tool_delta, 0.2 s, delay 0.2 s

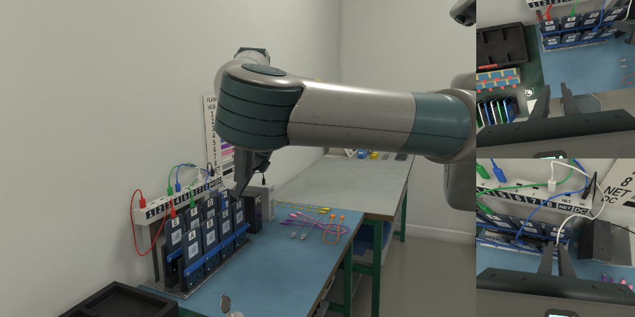R -22 365 1134, -47 85 24, 45 0 89, 12. L 1 217 811, -12 99 7, 50 0 87, 27. Base. Camera 566, -1 21 98, 100 5 0

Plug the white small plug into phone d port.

R493500509500503501489 L500500500 B500500500
